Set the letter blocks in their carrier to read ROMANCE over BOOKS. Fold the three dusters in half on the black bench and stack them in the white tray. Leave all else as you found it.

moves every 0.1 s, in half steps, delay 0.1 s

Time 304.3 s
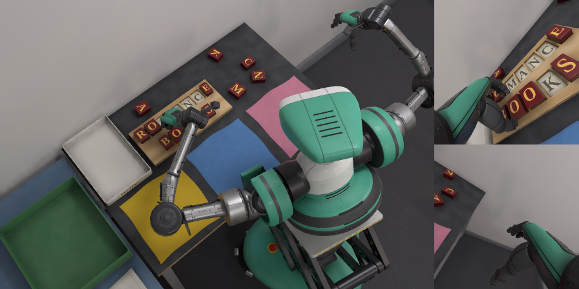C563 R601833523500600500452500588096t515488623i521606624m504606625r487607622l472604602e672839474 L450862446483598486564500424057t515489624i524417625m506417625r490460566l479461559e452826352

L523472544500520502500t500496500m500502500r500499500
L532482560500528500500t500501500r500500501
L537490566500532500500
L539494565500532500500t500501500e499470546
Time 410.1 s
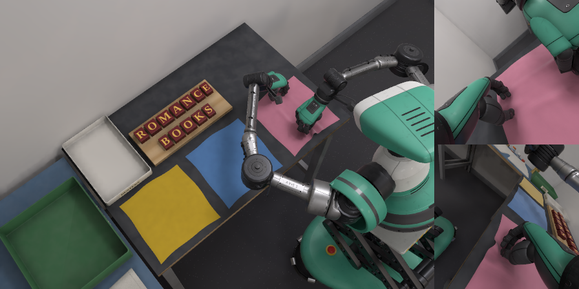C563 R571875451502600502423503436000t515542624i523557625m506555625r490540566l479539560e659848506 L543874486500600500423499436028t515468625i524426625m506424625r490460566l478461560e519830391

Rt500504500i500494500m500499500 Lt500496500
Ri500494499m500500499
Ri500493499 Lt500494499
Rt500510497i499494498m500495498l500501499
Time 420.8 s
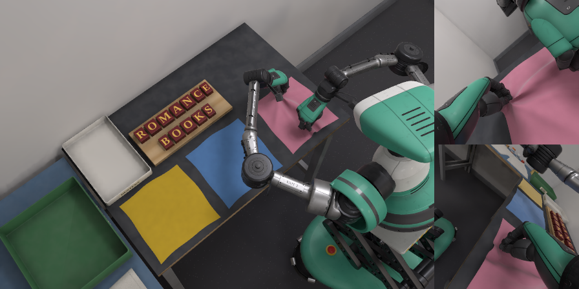C563 R571870451502600502423503436000t515551623i525551625m506552625r490543556l478542550e658846506 L543869486500600500423500436000t515439619i525437625m506436624r490457556l478458551e519828391

R500494500t500492501i499500500m501500501r500499503l501499503 L500494500
Rt501491501i500501500m500501501r500498506l501498505
Rr500498507l501498506
Rt501500499i500498500m499499500
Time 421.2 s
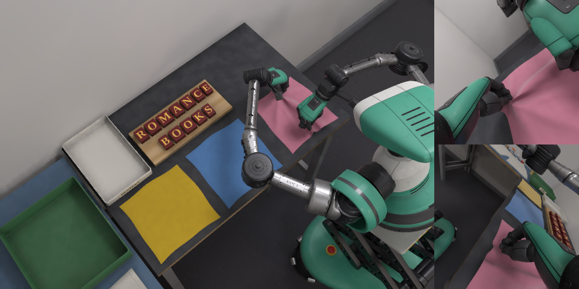C563 R571869451502600502423503436000t515546624i524552626m506553626r490542559l479541553e658845506 L543868486500600500423500436000t515439619i525437625m506436624r490457556l478458551e519827391

Rt501503498m500499499r500500501l500500501
Ri499497499r500500499
Rt501503499m500499499r500500498l500501499
Rt501502499m500499500
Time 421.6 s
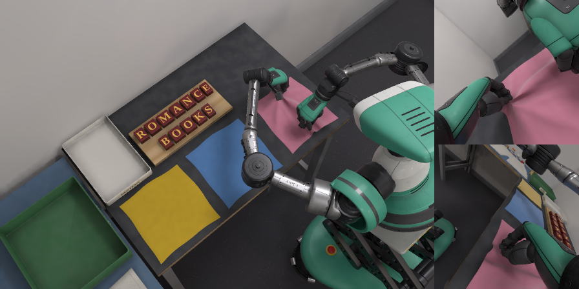C563 R571869451502600502423503436000t516544623i525552626m506552625r490541562l479540556e658845506 L543868486500600500423500436000t515439619i525437625m506436624r490457556l478458551e519827391

Rt500493501i502507501m500508501r500500501l501500500
R502500502t500474502i501524502m501521502r500500502l500499502
R502502504t501465501i500534500m500532501l500498503
R502502504t500468500i499527499m500524500r500500502
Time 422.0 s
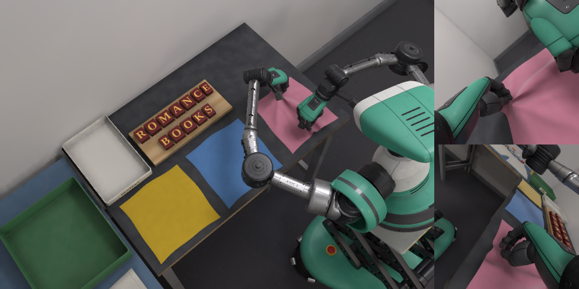C563 R571869451502600502423503436008t516537624i526559627m506560626r490541562l479540556e658845506 L543868486500600500423500436000t515439619i525437625m506436624r490457556l478458551e519827391

R502502506498500502500i498516498m500517499r500500502l500500502
R504502506m500508499r500500502
R504504506
R502504504t499500500
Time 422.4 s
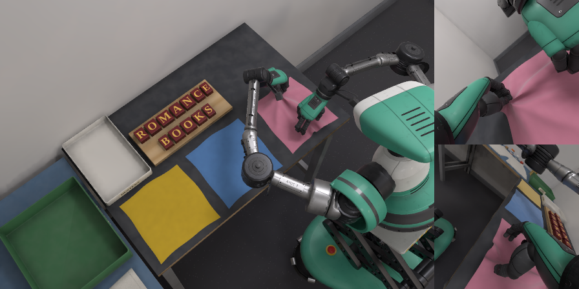C563 R572870452502600501423502436067t516506624i524588626m506587626r490541565l478539559e660846506 L543868486500600500423500436000t515439619i525437625m506436624r490457556l478458551e519828391

R500504504
R500506504
R502506502
R502506502
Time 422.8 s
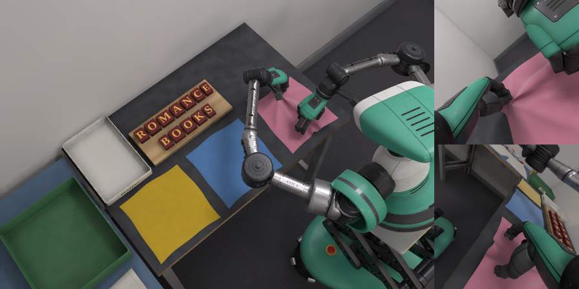C563 R572871453501600501424502436068t515505624i524588626m506589626r490541565l478539560e661847506 L543868486500600500423500436000t515439619i525437625m506436624r490457556l478458551e519828391

R500506500 Lt505480488
R500506500
R500506500
R502506500
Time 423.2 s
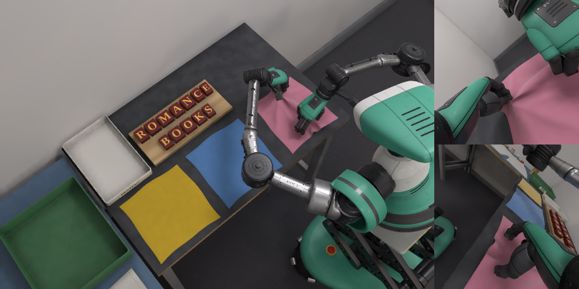C563 R572872454502600501423502436068t515505624i524588626m506589626r490541565l478539560e661847506 L543868486500600500423500436000t515439619i525437625m506436624r490457556l478458551e519828391

hold
R500502500
hold
hold
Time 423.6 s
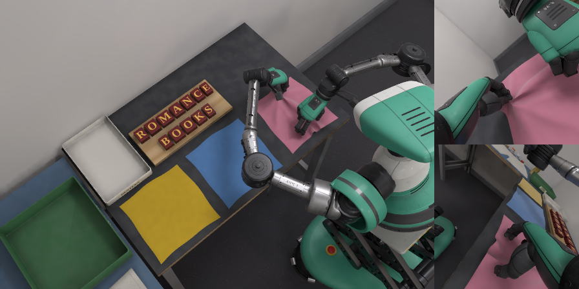C563 R572873454502600501423502436068t515505624i524588626m506589626r490541565l478539560e661848506 L543868486500600500423500436000t515439619i525437625m506436624r490457556l478458551e519828391

hold
R500502498
R500504498
R502506500
R502508500
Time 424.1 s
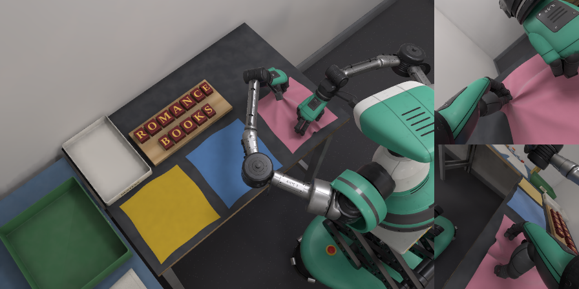C563 R572874454502600501424502436068t515505624i524588626m506589626r490541565l478539560e661848506 L543868486500600500423500436000t515438619i525437625m506436624r490457556l478458551e519828391

R500508500
R500508500m501500500
hold
hold
hold
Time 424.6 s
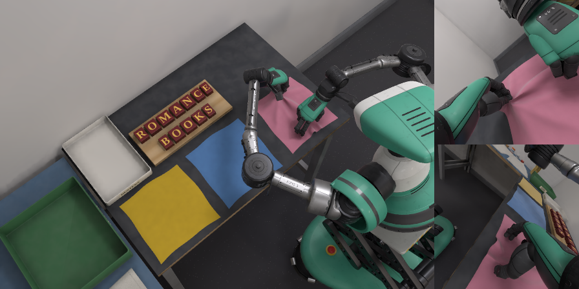C563 R572875454501600501423501436068t515505624i524588626m506588625r490541565l478539560e662849506 L543868486500600500423500436000t515438619i525437625m506436624r490457556l478458551e519827391

hold
Rt500503500i500499499m500497500 L500498500
Rt500506500i500496499m500495500
R502506500i500495500
Ri500494500
R502504500i500494500m500500501
Rt500501500i500495500
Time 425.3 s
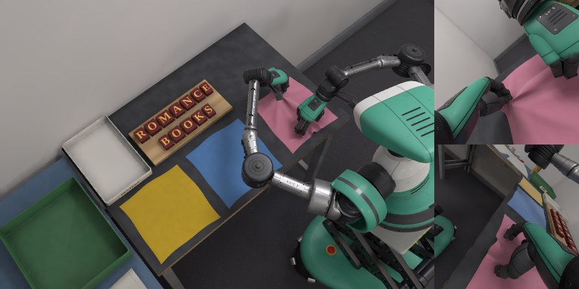C563 R572875454501600501423501436064t515506624i524583625m506588625r490541565l478539560e662849506 L543868486500600500423500436000t515438619i525437625m506436624r490457556l478458551e519828391

Ri500495500
R500506500i500495500
Ri500495500
Ri500496500
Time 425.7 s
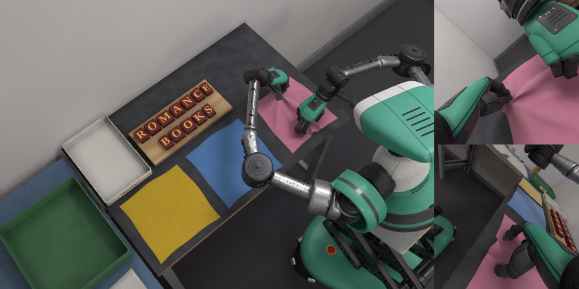C563 R572875454501600501423501436061t515506624i524576625m506588625r490541565l478539560e662849506 L543868486500600500423500436000t515438619i525437625m506436624r490457556l478458551e519827391

Ri500496500
Ri500496500
Ri500495500
hold
Ri500495500
Ri500494500m500501500
Rt500503501i499498500m500499500
Rt501517499i499492498m500493499r500500499l501500499
R504506502502498498500t502530496i498486496m500486497r500500497l501500497
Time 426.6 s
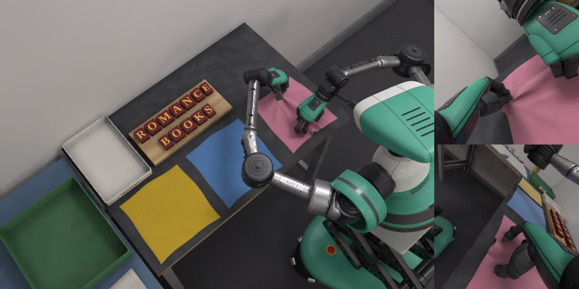C563 R572875453501600500423501436059t515506624i524572626m506587625r490541565l478539560e662849506 L543868486500600500423500436000t515438619i525437625m506436624r490457556l478458551e519827391

Rt503540492i498481494m500482496
R498504498t503537491i498484496m499484497r500500497 Lt503483489
Rt502524492i499486497m499487498r500500497l501501497
Rt501513495i499488498m500489498 Lt499516506i500497502m500499502r500503510l501503509
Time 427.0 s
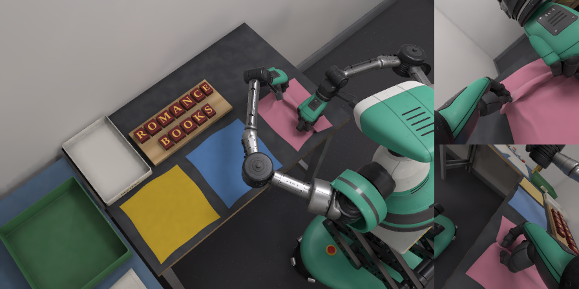C563 R572875454502600501424502435007t517540619i522555621m506569622r490541562l479539557e662849506 L543868486500600500423500436000t516436618i524442623m506437624r490457556l478458551e519828391

Rt502514494i498485496m500491498r500500497 Li500499502m501502502
R502500500t502517493i497484495m500492499r500501497l500500498 Li500500502
R502502500t502519492i496482494m500493499l500500498 Li500503501m501504501
Rt502521491i496481493m500493498r499501498l500500498 Li500504501m500506500r500500501
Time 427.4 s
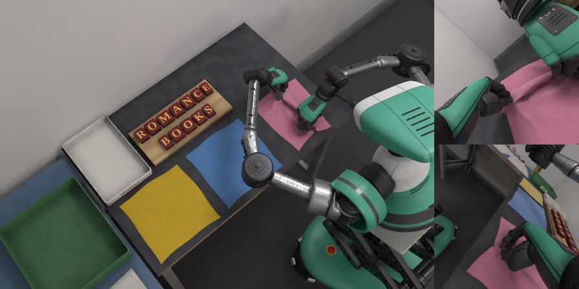C563 R572875454501600501424502435000t516540620i523553624m506558621r490541559l479540554e661849506 L543868486500600500423500436000t515442620i524443625m506438626r490460565l479461559e519827391

Rt503523490i494481493m500492497r499501498l500501498 Li499505500m500506499
Rt504524489i492482492m499492497 Li499506500m500507499
Rt505523489i493481491r500501499l500501499 Li499507499m500507499
Rt505524489i493481491m499491497r500501499l500501499 Lm500507499
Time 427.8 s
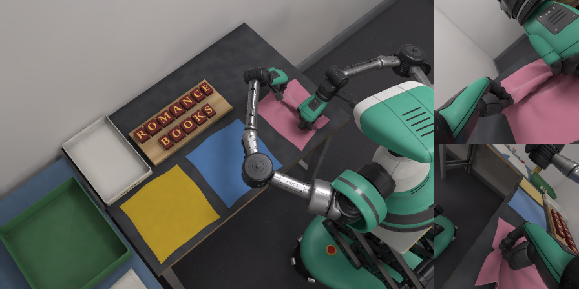C563 R572875454501600501424501435000t514542621i525550625m506555621r490542556l479541551e662849506 L543868486500600500423500436000t515445622i524447626m506442626r490460566l479461560e519827391

Lt500510502i499502499m500502498
Rt505525488 Lm500501499
Ri493480490m501491496 Lt502489496i497509497m500509495r500500498l500499498
Rt506526487 Lt504476490i495514494m499515492r500500497l501500497
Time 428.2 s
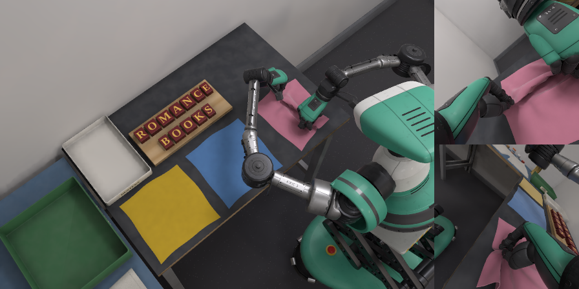C563 R572874453501600501424501435000t513542621i524550626m505554622r490543556l478542551e662849506 L543868486500600500423500436000t514449622i524450626m506445626r490460566l479461560e519827391

Rm500491496 Lt505469484i494517492m499518489l501500497
Lt501509501i501499500m501501499r500500497l500500497
Lt502511501m503500500r500499499l500499499
Lt500511501i502498500m501500500r500500501l500500501
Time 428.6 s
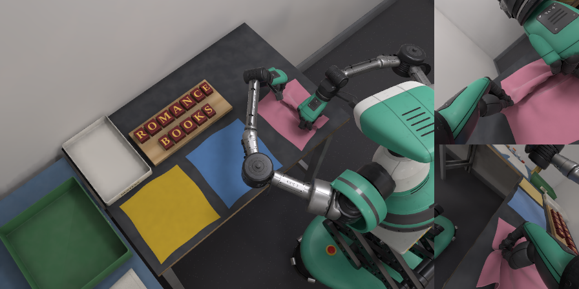C563 R572874454501600501424501435000t513542621i525550626m506554622r490543556l478542551e662849506 L543868486500600500423500436000t514447622i524451625m505446626r490460563l479461556e519827391

Lt500500498i500503499m499505498r500499498l500499498
Lt500503501i501499501m499502499l500500498
L502500500t499510502i502493502m499496500r500500499l500500499
L504502500t499523503i503483503m500485501r500501503l500500502
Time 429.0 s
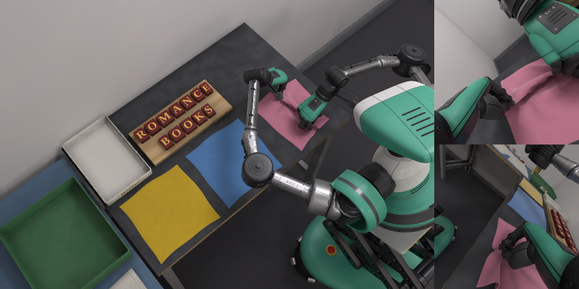C563 R572874454501600501424501435000t513542621i525550626m505554622r490543556l478542551e661849506 L543868486500600500423500436000t514450621i525452625m505446626r490459561l479460555e519827391

L506504500500500498500t499530503i503477503m500482501r500501505l500500503
L506504500t500523501i501481501m501484500r499500505l500500503
L506504500i500487499r499500502
L506506500t501504500i498495498m501497499r500500501l500500502
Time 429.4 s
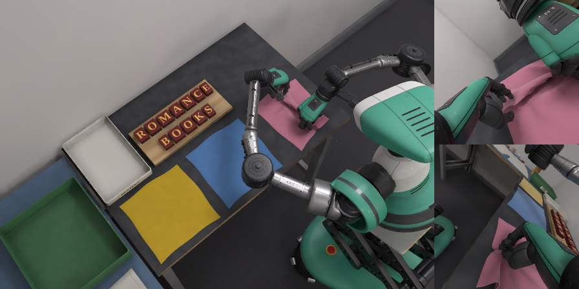C563 R572874454501600501424501435000t513542621i525550626m505554622r490543556l478542551e661849506 L544869486501600500423500436032t513477624i528431628m505429627r490460565l478460557e519828391

L506508500i498498498
L504508500i498500499
L504510500l501501501
L502510500i499500500
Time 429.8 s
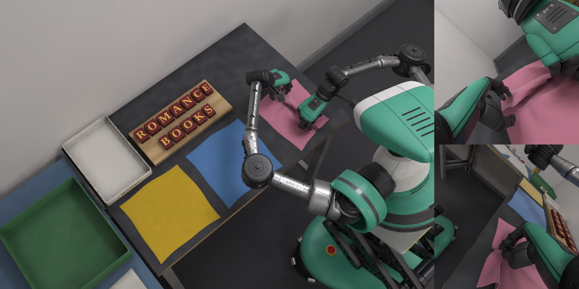C563 R572874454501600501424501435000t513542621i525550626m505554622r490543556l478542551e661849506 L545870486501600500423500436040t514481624i525426626m506426626r490460566l478460559e519829391

L500508500t501499501i499501500m501501500
L500506500
L500506500
hold
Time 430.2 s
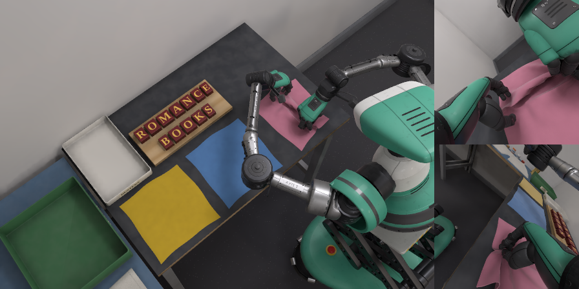C563 R572874454501600501424501435000t513542621i525550626m505554622r490543556l478542551e661849506 L545872486501600500423500436038t514480624i524427626m506427626r490460566l479461560e519829391

L500502502
hold
L500500500
hold
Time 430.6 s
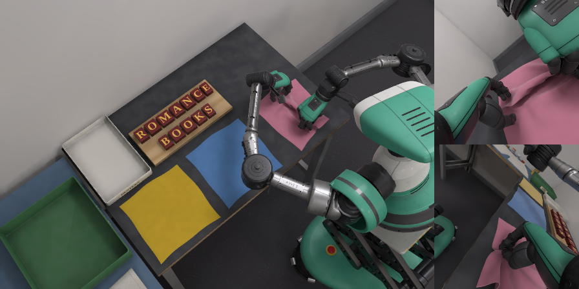C563 R572874454501600501424501435000t513542621i525550626m505554622r490543556l478542551e661849506 L545873486501600500423500436038t515480625i524427625m507427626r490460566l479461560e519830391

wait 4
L500500502
hold
hold
hold
L500502500
L500506500
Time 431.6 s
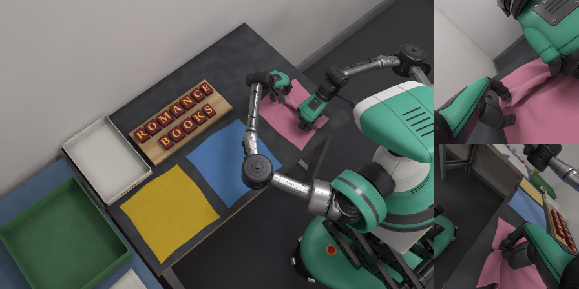C563 R572874454501600501424501435000t513542621i525550626m505554622r490543556l478542551e661849506 L545873486501600500423500436038t515480625i524427625m507427626r490460566l479461560e519830391

L500508500
L500506500
L500506500
L500508500
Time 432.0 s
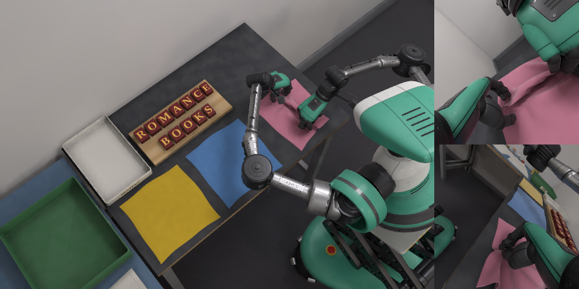C563 R572874454501600501424501435000t513542621i525550626m505554622r490543556l478542551e661849506 L546874486501600500423500436038t515480625i524427625m507427626r490460566l479461560e519830391

hold
hold
Lt501496500i500504500m500504500
Lt500494500i500505500m500506500
Li500506500
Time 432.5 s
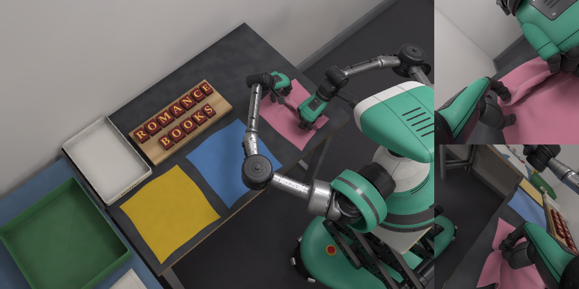C563 R572874453501600501424501435000t513542621i525550626m505554622r490543556l478542551e662849506 L546874486500600500423500436036t515480625i524429626m507427626r490460566l479461560e519831391

Lt500493500i500506500m500506500
Lt500496500i500506500m500506500
Lt500498500i500506500m500506500
Lt500498499i500506500m500507499
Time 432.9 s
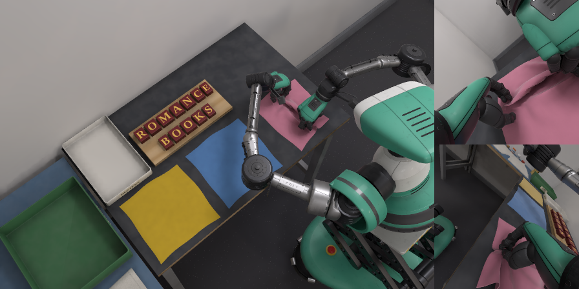C563 R572874453501600501424502435000t513542621i525550626m505554622r490543556l478542551e661849506 L545874486500600500423500436028t515477625i524436626m507433626r490460566l479461560e519830391

Li500506500m500507499
Li500506500m500507499
Li499507500m500506500
Li499503499m500505500
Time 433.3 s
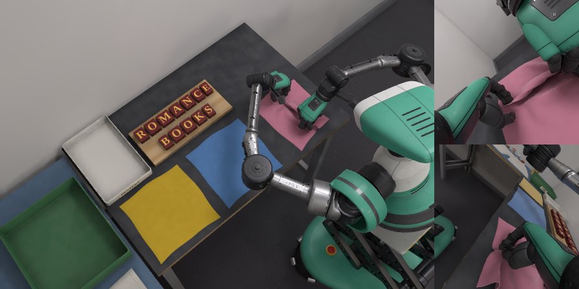C563 R572874454501600501424501435000t513542621i525550626m505554622r490543556l478542551e662849506 L546874486501600500423500436020t515476624i524441626m507441625r490460566l479461560e519831391

L498506498m500505500
Lm500506500
Lm500506500
Lm500506500
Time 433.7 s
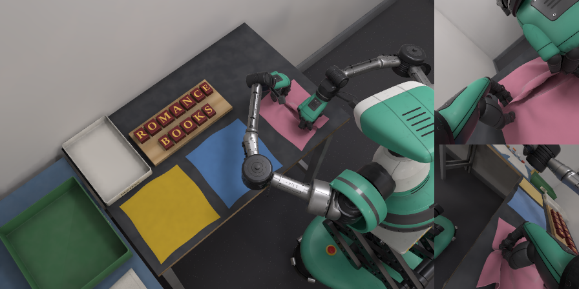C563 R572874454501600501424501435000t513542621i525550626m505554622r490543556l478542551e662849506 L546874486501600500423501436016t515475624i524441626m507448626r490460566l479461560e519831391

Lt501494500i499504499m499502499
Lt501486498i499508498m499505497r500500498l500499498
L498506500t502479495i498511497m499508495r500500497l500500497
Lt502478493i498511496m499509495l501500497
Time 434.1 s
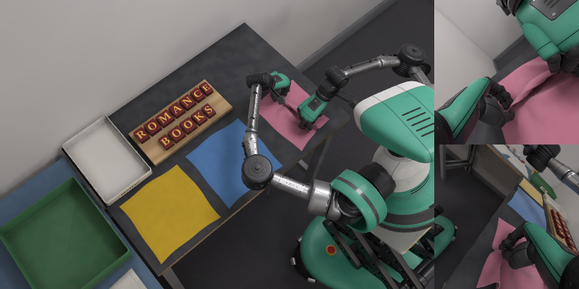C563 R572874453501600501424502435000t513542621i525550626m505554622r490543556l478542551e661849506 L545874486500600500423500436005t515470624i523447625m506453624r490460565l479461559e519831391

Lt502482494i499508497r500500497l501500497
L500506500m499508496r500500497
L500506500500500498500l500500498
Lt501483494i498506498m498510496r500500497l500500498
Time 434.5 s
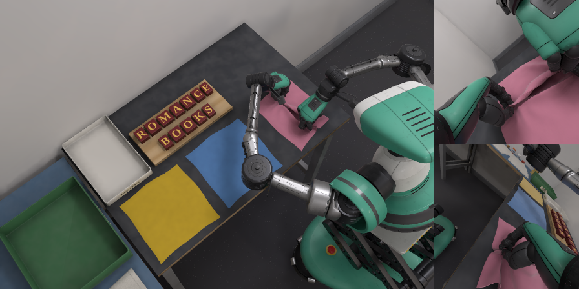C563 R572874453501600501424502435000t513542621i525550626m505554622r490543556l478542551e661848506 L545875486500600500423500436000t516466623i523451623m508453624r491460561l479461555e519831391

Lt501482494l500500498
Li498507498r500500497l500499498
Lr499499498l500499498
Lt501480493
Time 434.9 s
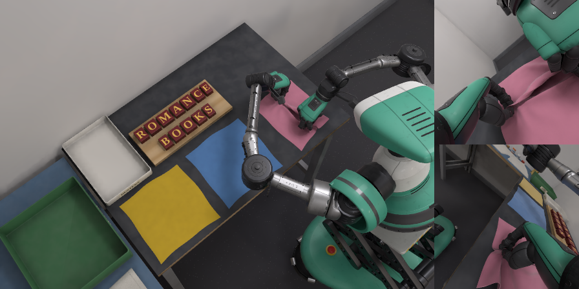C563 R572874454501600501424501435000t513542621i525550626m505554622r490543556l478542551e662849506 L546874486501600500423501436000t516467624i522452624m507454625r491460558l479460553e519831391

Li499507497r500499499l500499499
Lr500499499l500499499
hold
Lr500499499l500499499
L500506498r500499499
hold
Lr499499499
hold
hold
Lr500499500
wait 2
R500498500 L500496498
R498488500 L498486496
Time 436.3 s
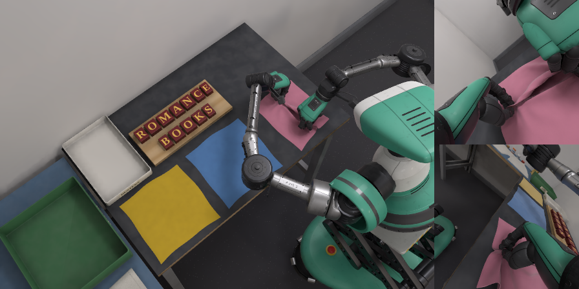C563 R572874454501600501424501435000t513542621i525550626m505554622r490543556l478542551e661849506 L546874486501600500423501436000t516467624i524453624m507454625r490457556l478458551e519831391

R498474500 L498472496
R498462498 L498462496
R498456496 L498458494
R496454496 L497456492498500502500
